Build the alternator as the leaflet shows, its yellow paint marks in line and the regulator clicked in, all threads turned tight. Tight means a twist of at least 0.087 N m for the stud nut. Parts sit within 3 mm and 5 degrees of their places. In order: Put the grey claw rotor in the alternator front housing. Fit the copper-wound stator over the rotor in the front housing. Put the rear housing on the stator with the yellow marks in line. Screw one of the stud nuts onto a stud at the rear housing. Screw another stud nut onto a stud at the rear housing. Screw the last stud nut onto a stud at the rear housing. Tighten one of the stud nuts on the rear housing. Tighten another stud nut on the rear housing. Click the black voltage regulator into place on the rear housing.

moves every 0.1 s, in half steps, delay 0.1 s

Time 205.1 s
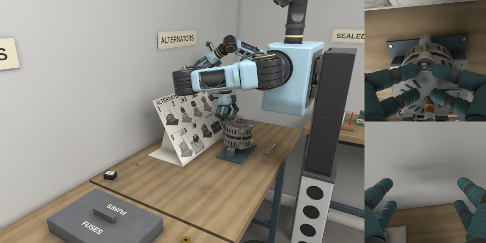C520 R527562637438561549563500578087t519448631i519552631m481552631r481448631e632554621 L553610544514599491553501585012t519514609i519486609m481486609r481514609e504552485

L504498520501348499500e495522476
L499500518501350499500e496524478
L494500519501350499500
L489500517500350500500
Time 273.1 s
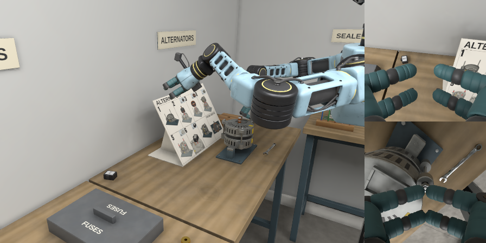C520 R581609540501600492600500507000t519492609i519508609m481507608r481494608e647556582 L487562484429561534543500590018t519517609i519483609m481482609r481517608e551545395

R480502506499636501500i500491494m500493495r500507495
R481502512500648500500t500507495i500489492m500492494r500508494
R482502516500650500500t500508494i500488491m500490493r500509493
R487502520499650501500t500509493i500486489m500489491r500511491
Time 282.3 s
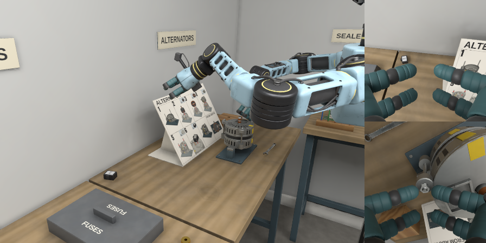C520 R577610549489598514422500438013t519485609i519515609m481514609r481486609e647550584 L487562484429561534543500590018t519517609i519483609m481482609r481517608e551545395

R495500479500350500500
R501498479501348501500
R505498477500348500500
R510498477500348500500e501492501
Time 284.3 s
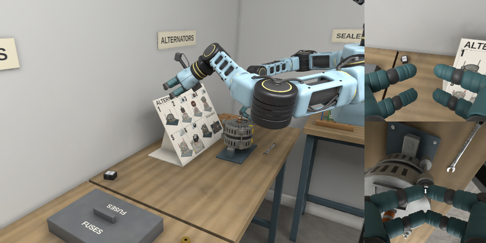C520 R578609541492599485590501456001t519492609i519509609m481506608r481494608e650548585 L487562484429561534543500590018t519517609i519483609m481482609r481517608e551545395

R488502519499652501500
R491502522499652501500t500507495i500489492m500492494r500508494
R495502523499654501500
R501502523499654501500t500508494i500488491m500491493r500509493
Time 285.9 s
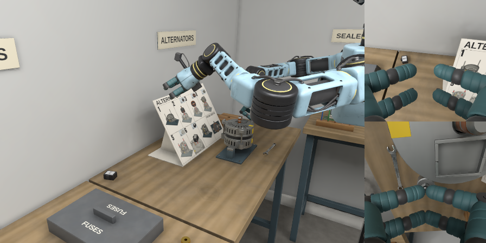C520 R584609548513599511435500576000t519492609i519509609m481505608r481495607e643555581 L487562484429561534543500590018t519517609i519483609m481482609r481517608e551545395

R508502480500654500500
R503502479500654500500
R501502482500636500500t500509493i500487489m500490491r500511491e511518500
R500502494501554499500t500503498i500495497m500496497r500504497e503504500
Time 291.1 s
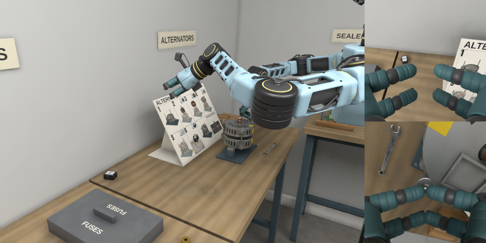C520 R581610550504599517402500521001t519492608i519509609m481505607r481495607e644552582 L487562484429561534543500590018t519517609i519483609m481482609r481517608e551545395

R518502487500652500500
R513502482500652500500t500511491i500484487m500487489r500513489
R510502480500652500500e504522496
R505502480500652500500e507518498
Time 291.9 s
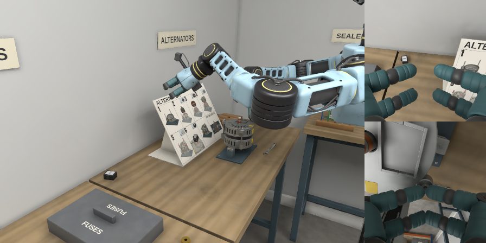C520 R585610543516599494537500593000t519492609i519508609m481505608r481495607e645559580 L487562484429561534543500590018t519517609i519483609m481482609r481517608e551545395

R505502521501374499500t500495500i500505500m500504499r500496499
R501500523501358499500t500494501i500507501m500507500r500494500
R497498521501354499500t500494501r500494501e492476503
R492498520500354500500t500497500i500502500m500505501e495472506
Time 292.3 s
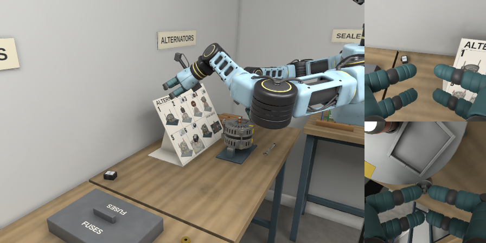C520 R585610547516599506469499595011t519487609i519513609m481510608r481490607e643557580 L487562484429561534543500590018t519517609i519483609m481482609r481517608e551545395

R488498516500354500500t500499500m500503501e499474507
R485498513500354500500t500501500r500498501e502478507
R481498509501354499500e506480508
R480498506501354499500e510482509
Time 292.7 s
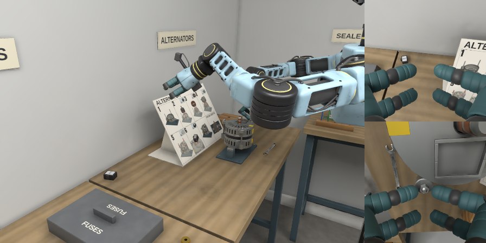C520 R582610550506598516408500538013t519485609i519515609m481514609r481486609e644552582 L487562484429561534543500590018t519517609i519483609m481482609r481517608e551545395

R482500499500354500500e510480509
R481500494500356500500
R482500487500354500500i500501501
R484498485500354500500
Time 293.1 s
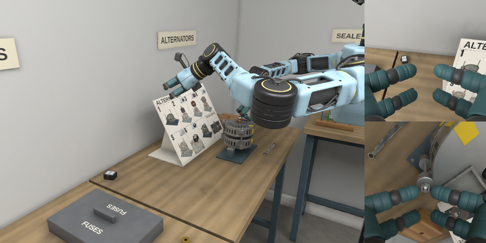C520 R579610550494598516406500465012t519486609i519514608m481514609r481486609e646550583 L487562485429561534543500590018t519517609i519483609m481482609r481517608e551545395

R489498482500354500500
R494498480500356500500
R498498479500356500500e514492508
R501498479501354501500t500505500i500495500m500495500r500505500e509490505
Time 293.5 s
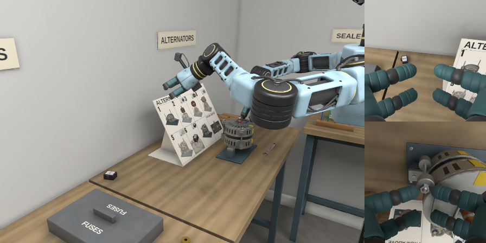C520 R576610546483599504475500403013t519486609i519514609m481514609r481486609e649548585 L487562484429561534543500590018t519517609i519483609m481482609r481517608e551545395

R505498477501354501500e503488503
R508500483500380500500t500505500i500495500m500495500r500505500
R507500490500426500500t500505500i500495500m500495500r500505500
Rt500499500i500500499m500495500r500505500
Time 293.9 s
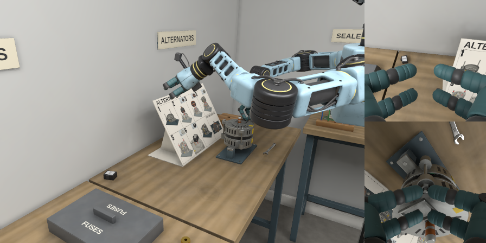C520 R576610543485599493545501411004t519490609i519510609m481510609r481490609e650547586 L487562484429561534543500590018t519517609i519483609m481482609r481517608e551545395

Rt500499500m500495500r500505500
Rt500502498i500496497m500497497r500503497
Rm500498497
R501500501500508500500i500495498
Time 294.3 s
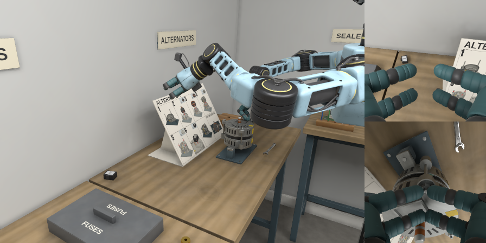C520 R576610542486599491558500418001t519492608i519509608m481506609r481493609e650547586 L487562484429561534543500590018t519517609i519483609m481482609r481517608e551545395

R499500507500548500500m500498498
R498500514499594501500t500503499i500494497m500497498r500503498
R498500520499626501500
R501500523499640501500t500504498i500493496m500496497r500504497
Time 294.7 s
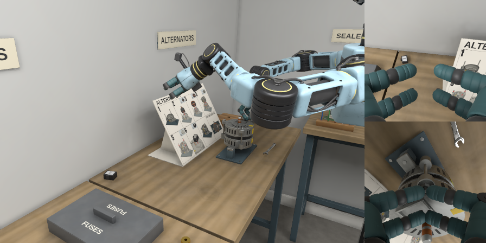C520 R576610543484599494537500407001t519492608i519509609m481506608r481493608e650547586 L487562484429561534543500590018t519517609i519483609m481482609r481517608e551545395

R505502524500644500500e487506493
R509502522500646500500t500505497i500492494m500495496r500505496e481504491
R514502521501646501500e480506490
R516502518501646501500i500490493m500494496r500506496e478510488
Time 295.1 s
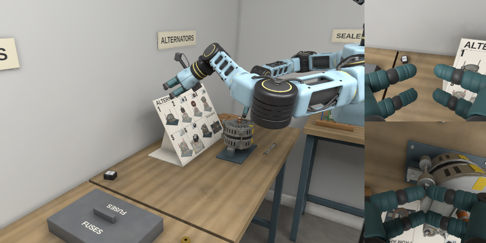C520 R576610548486599509447500415001t519492609i519509609m481506607r481494607e648549584 L487562484429561534543500590018t519517609i519483609m481482609r481517608e551545395

R520502513501646501500
R522502509500646500500t500506496i500489492m500493495r500507495
R523502505500646500500
R524502500500646500500t500507495i500488491m500492494r500508494e482516487
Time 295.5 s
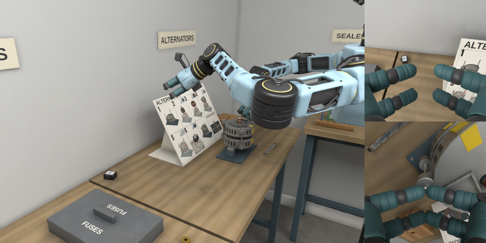C520 R580610550498599517401500485000t519492609i519509609m481505607r481494607e645551582 L487562484429561534543500590018t519517609i519483609m481482609r481517608e551545395

R524502495501646501500
R522502491501646501500t500508495i500488490m500491493r500509493
R518502487500646500500t500508494i500487489r500510492
R515502484500646500500
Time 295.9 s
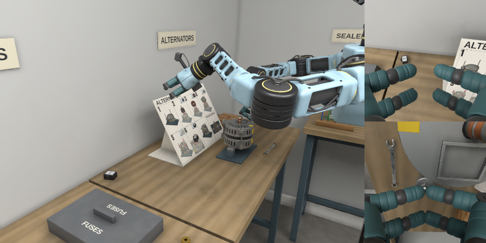C520 R584610549511599513424499565000t519492609i519508609m481505607r481494607e643555581 L487562484429561534543500590018t519517609i519483609m481482609r481517608e551545395

R511502483500646500500t500509494i500486488m500490492e500520494
R506502479500646500500t500509493i500486487m500489491r500511491e506518497
R501502479499646499500e508516500
R498502482499632499500t500508495i500488490m500491493r500509493
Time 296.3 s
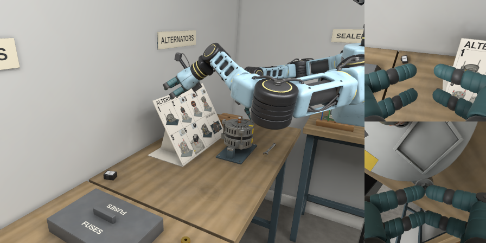C520 R585610545517599501499499600000t519492609i519508609m481505607r481495607e644558580 L487562484429561534543500590018t519517609i519483609m481482609r481517608e551545395

R500502494499550499500t500503498i500496497m500497498r500503498
R503502508500458500500t500499500i500501500m500501500r500499500
R504502520500388500500t500496500i500504500m500503500r500497500
R500502524500358500500t500494500i500506500m500505499r500495499
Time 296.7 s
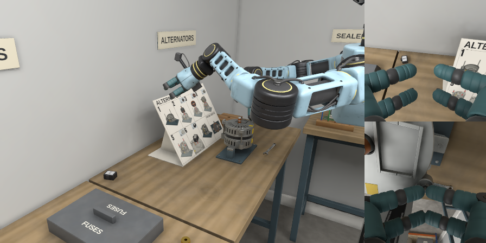C520 R585610543516599495528500596001t519492609i519508609m481506608r481494608e645559580 L487562484429561534543500590018t519517609i519483609m481482609r481517608e551545395

R497500524501350499500t500494500i500507500m500506500r500494500e489476500
R494498521501348499500t500495500i500503500m500506501r500495501e492474503
R491496516501350499500t500498501m500504502e497474506
R486498512500350500500t500500501r500498501e502478507
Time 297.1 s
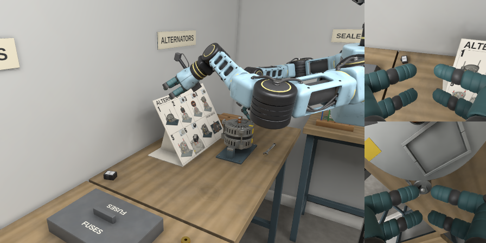C520 R584610548513598511438499578014t519484608i519515609m481512608r481488608e643555581 L487562484429561534543500590018t519517609i519483609m481482609r481517608e551545395

R482500511500350500500e506478508
R480500506500350500500t500501500r500499501
R480500501501350499500
R480498495501350499500m500501500
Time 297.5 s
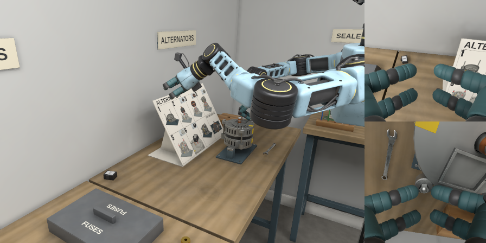C520 R581610550502599517401500512013t519485609i519514609m481514609r481486609e644552582 L487562484429561534543500590018t519517609i519483609m481482609r481517608e551545395

R483498489500350500500i500501501
R484498485500350500500e519486512
R487498482500350500500e519486512
R491500481500350500500e513484509
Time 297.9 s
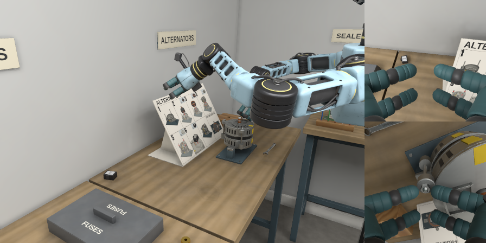C520 R576610548487598511436500423013t519485609i519514609m481514609r481486609e648549584 L487562484429561534543500590018t519517609i519483609m481482609r481517608e551545395

R498500479500350500500
R502498477500350500500t500505500i500495500m500495500r500505500
R508498477500348500500
R510500480500358500500t500505500i500495500m500495500r500505500
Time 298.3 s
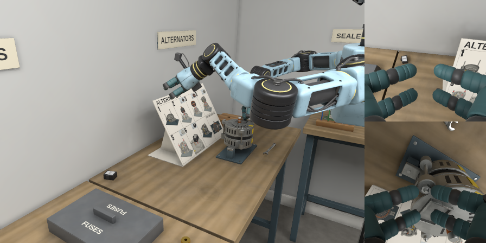C520 R576610544484599497519500402009t519488609i519512609m481513609r481488609e650548586 L487562484429561534543500590018t519517609i519483609m481482609r481517608e551545395

R509500487499398501500t500505500i500495500m500495500r500505500
R507500493t500505500i500501500m500495500r500505500
Rt500499500i500501500m500495500r500505500
Rt500502498i500496497m500497497r500503497
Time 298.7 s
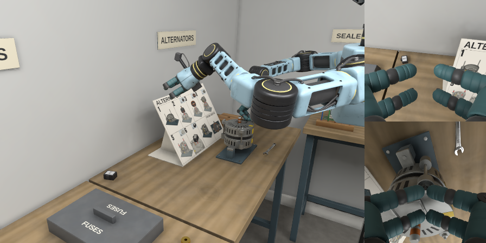C520 R577610542487598488568500426001t519493609i519510609m481507609r481493609e650548586 L487562484429561534543500590018t519517609i519483609m481482609r481517608e551545395

hold
Rt500503499i500494498m500497497r500503497
R500502503500524500500t500503498r500504497
R496502510500570500500t500504498i500494497m500496497e500498500
